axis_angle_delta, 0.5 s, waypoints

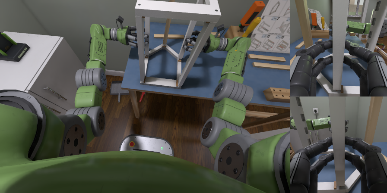R 625 -135 144, 1 100 0, 100 -1 -2, 14, tips 19 -15 146, 18 16 146, -18 16 146, -18 -14 146. L 627 70 145, -1 -100 1, -100 1 2, 14, tips 18 15 146, 18 -16 146, -18 -16 146, -18 14 145. Base. Camera 97 8 547, 43 6 -90, 13 -99 0

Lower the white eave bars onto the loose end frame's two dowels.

right position: 0.0 0.0 -0.6; rotation: -0.14 0.99 -0.04 0.4; gripper: 0.0; thumb: 0.0 3.9 -2.7; index: -0.1 -5.3 -4.6; middle: -0.1 -5.2 -4.2; ring: -0.1 5.0 -4.2
left position: 0.0 0.0 -0.6; rotation: 0.24 0.96 -0.13 0.4; gripper: 0.1; thumb: 0.0 -3.9 -2.7; index: 0.0 5.3 -4.5; middle: 0.0 5.2 -4.6; ring: 0.0 -4.9 -3.9
base: 0.0 0.0 0.0
